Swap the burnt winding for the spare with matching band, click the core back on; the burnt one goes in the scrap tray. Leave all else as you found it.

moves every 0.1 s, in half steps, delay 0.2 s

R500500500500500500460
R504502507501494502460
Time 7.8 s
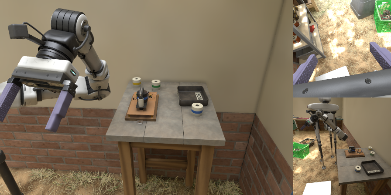C528 R441553327475560424405498530110e448584434

R509504518501486504460
R520508536503470510500
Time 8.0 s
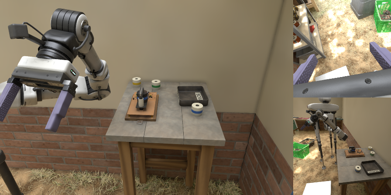C528 R441553327475560424405498530110e448584434

R532514556504452514500
R540518570505440517460
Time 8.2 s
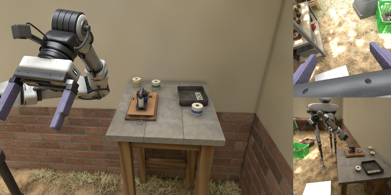C528 R442554329479560423403496524106e447584435

R544520579505434519460
R545520583503432520500
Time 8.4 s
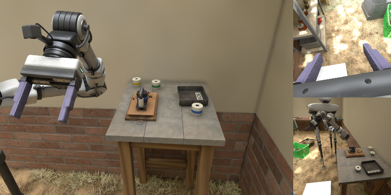C528 R446555335490561421401490505077e442585442

R546520587505430519500
R547520589505430519500e428490561
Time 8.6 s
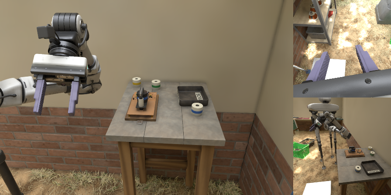C528 R450557343504562422403484482049e435585450

R545522589506430521500
R545524589504430522500
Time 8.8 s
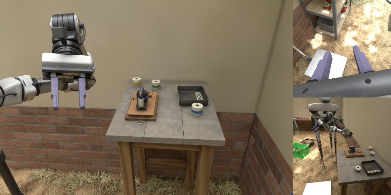C528 R455559352519564425411478459045e427585458

R543524590506430521500
R542522592505430519500
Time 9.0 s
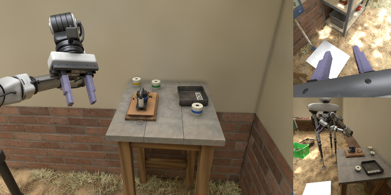C528 R459561361531567432426473439045e420584463

R542522592505430519500
R540522593506430521500
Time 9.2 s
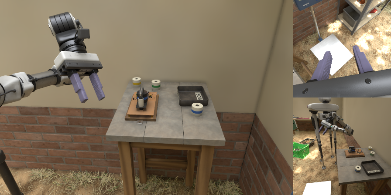C528 R464564370541570442445469423045e414581468

R538522593506430521500e467454517
R536522594506430521500
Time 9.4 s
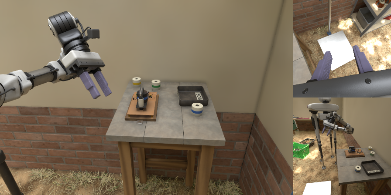C528 R468566380549574455467467411045e408577471

R536522594505430519500
R536522594505430519500
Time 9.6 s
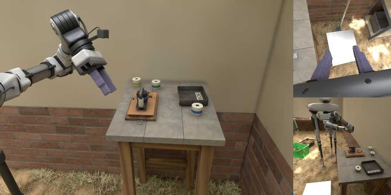C528 R472568389553579469492468406045e404573473

R533522592506430521500
R532522593506430521500
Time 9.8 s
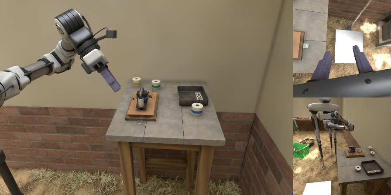C528 R475571399553583483517470406045e402568475

R531522591506430521500e493426496
R529522592505432519500e490418492
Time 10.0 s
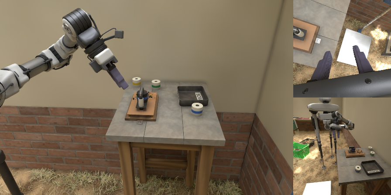C528 R479573408549587497542474413045e401563475

R527520590505432519500e494410485
R527522590505430519500e511426478
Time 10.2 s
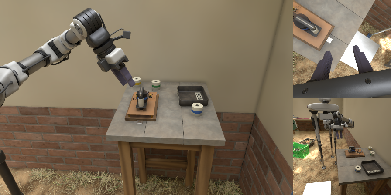C528 R482575417542590510563479425045e400557474

R527524590506430521500e529450476
R526532586505434519500e535472478
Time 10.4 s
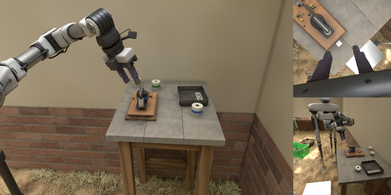C528 R484577426532592521580485442045e400548473

R524542581505440517500e531470477
R517546564503456512500e522480484
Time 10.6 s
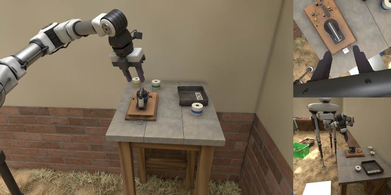C528 R487580436519594529593492463045e402542471

R511542541502476506500e511500495
R505528517501492502500e504508501
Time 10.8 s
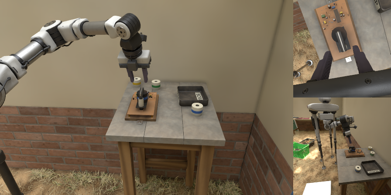C528 R489584444507594533599498483045e405540469

R502514506
hold
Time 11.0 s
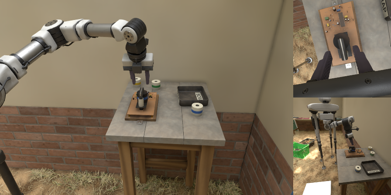C528 R490588447504594533599500489045e407539468

hold
hold
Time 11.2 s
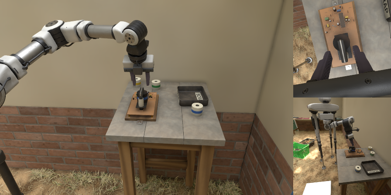C528 R490589447504594534599500490045e407540468

R500510500
R500522500
R499536502
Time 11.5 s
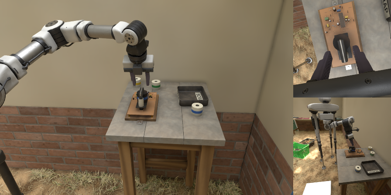C528 R490589447504594534599500489045e407540468

R499544502500500500482
R499542502
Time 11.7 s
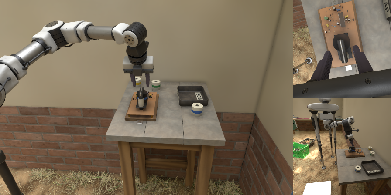C528 R490591447504594534599500489045e407540468

R500532500
R500518500
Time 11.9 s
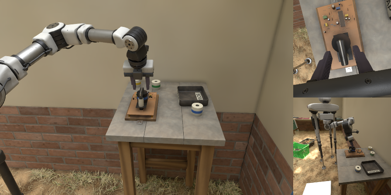C528 R490595448504594534599500489045e407542469

hold
hold
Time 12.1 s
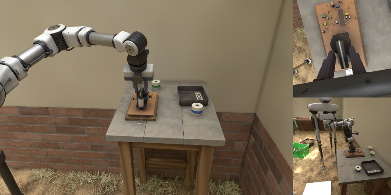C528 R490599448504594534599500489027e407544469

R500498500500502500474
hold
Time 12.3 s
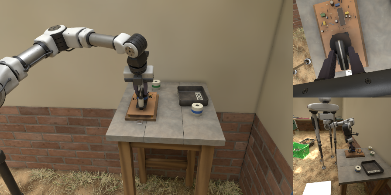C528 R490600448504594534599500489027e407544469

hold
hold
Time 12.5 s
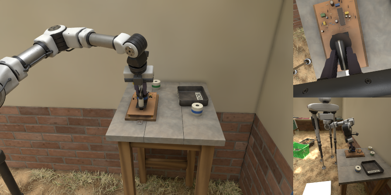C528 R490600448504594534599500489016e407544469

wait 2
R500490500
R499480498
R499464498500500500500
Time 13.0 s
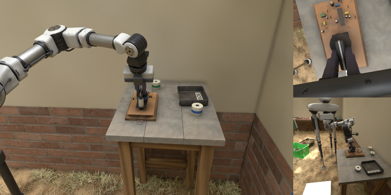C528 R490600448504594534599500489015e407544469

R503450497
R522458496
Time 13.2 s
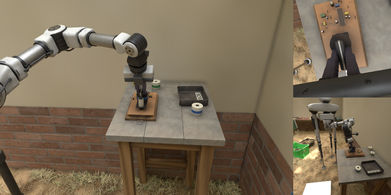C528 R490598448504594534599500489015e407544469

R547468491
R576484483
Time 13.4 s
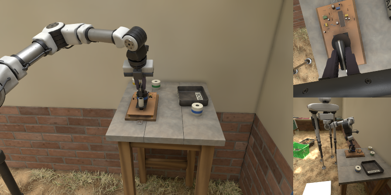C528 R491593448504594534599500489015e407542469

R596502478
R596532480
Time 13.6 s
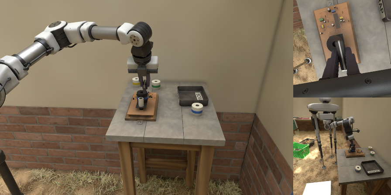C528 R496590447504594534599500489015e410540466

R581560484
R553588490
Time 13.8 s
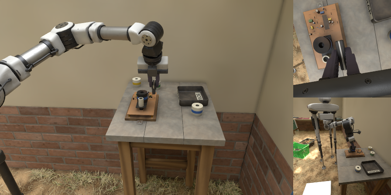C528 R506590444503594534599500489015e419541462

R528602495
R510596499
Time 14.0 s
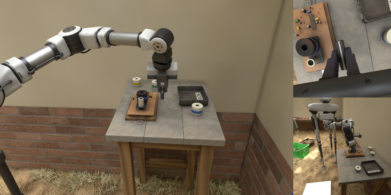C528 R514597443503594534599500489015e426544457

R502574499
R500548500
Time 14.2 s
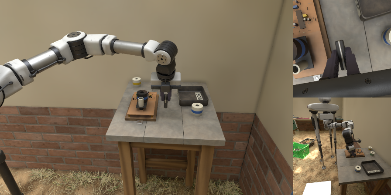C528 R516608442504594534599500489015e429549456

R498530501
hold
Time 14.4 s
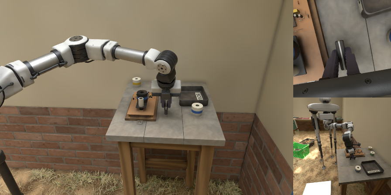C528 R516614442504594534599500489015e430553457

hold
R500504500498500501510
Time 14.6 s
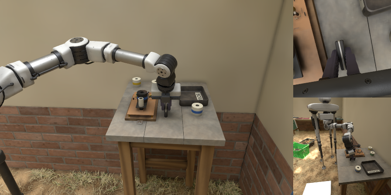C528 R516617443504594534599500489015e430554457

hold
hold
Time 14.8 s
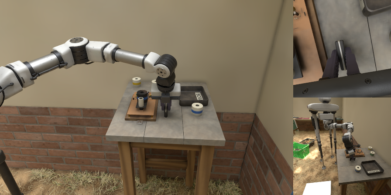C528 R516617443504594534599499489015e430554457

hold
R500496500500500500507
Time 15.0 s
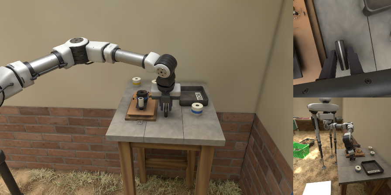C528 R516617442504594533599500489025e429555457

R500486500
R498470501
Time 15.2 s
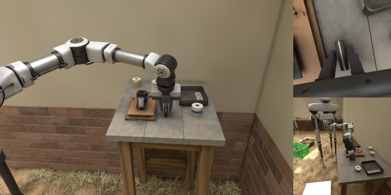C528 R516617442504594533599500489031e429555457

R496444501500502500500
R492426502502504499534
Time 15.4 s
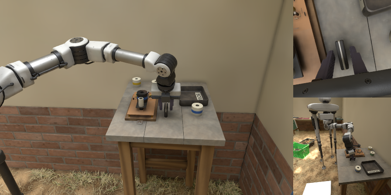C528 R516616442504594533599500489032e429554457

R480418510502512499500e475466513
R465426516502520499500e457464524
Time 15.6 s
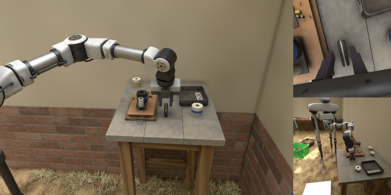C528 R515609443504594533599500488039e429552457

R451448526502528499500e438472538
R441470528504532499500e425478543
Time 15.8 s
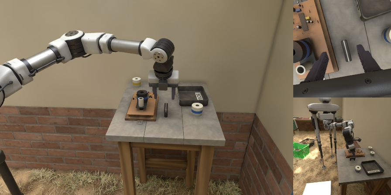C528 R513601444506594534599500483066e427548458

R436486530504536499500e418492547
R438492529504536499500
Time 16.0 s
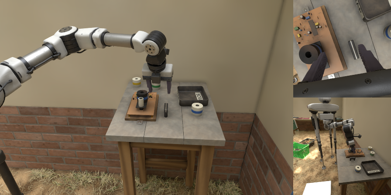C528 R508597446510594534596499473066e421545462

R441498526504534499500
R449504524504530499500
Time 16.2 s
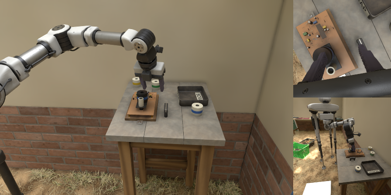C528 R501595449515593534592499461066e412544466

R463512516502520499500
R478518510500512500500
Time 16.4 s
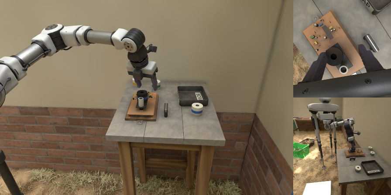C528 R495595452519592533587500451066e404543470

R491516505500506500500
hold
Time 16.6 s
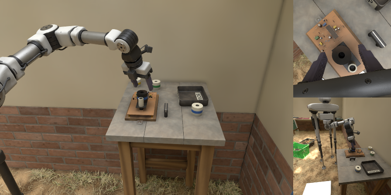C528 R492597453522592532584500445066e398544473

R500500500
hold
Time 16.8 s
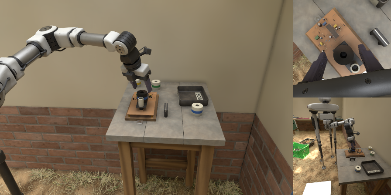C528 R491598454522592532583500444066e396545474

hold
R500510500
R500522500
R500538500
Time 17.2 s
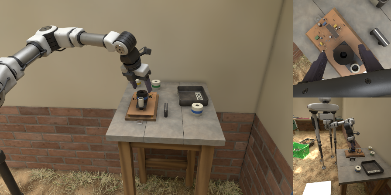C528 R491598454522592532583500444066e396545474

R502544499500500500490
R501542498
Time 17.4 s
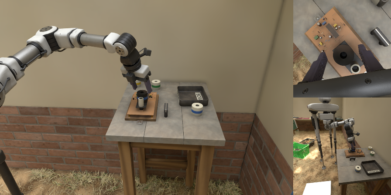C528 R491600454522592532583500444066e396546474

R501532498
hold
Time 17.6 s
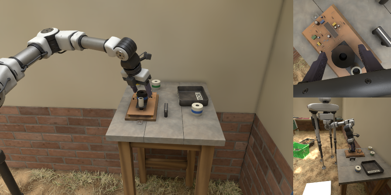C528 R491604454522592532583500444066e397548474

R500506500
hold
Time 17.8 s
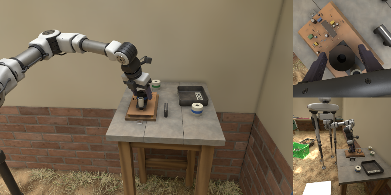C528 R492608454522592532583500444062e397550474

R500500500500500500483
hold
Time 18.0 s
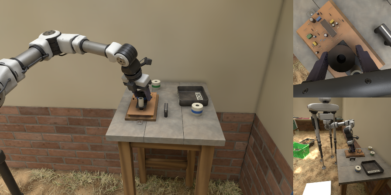C528 R492609454522592532583500444056e397550475

hold
hold
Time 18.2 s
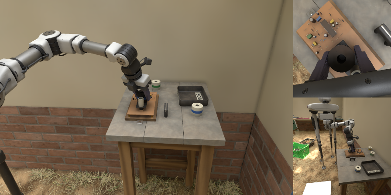C528 R492609454522592532583500444044e397550475

R500500500500500500494
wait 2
R500484500
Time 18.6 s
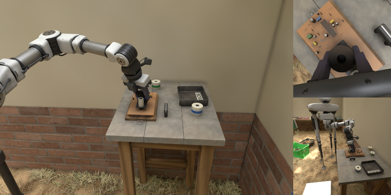C528 R491609454522592532583500444044e397550474

R501466502
R507444504500502500500
R521436507500504500500
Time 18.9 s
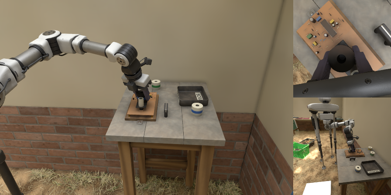C528 R491608454522592532583500444044e397550474

R552442517500512500500
R581460530500520500500
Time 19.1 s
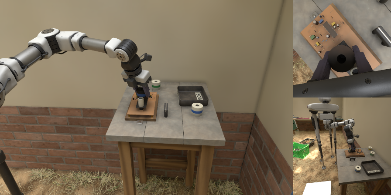C528 R492603454522592532582500443044e397547474

R602480539500524500500
R609494541501526498500
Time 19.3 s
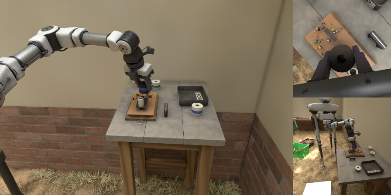C528 R496597455523592531581500441044e399545473

R613500542501528498500
R613500542501528498500
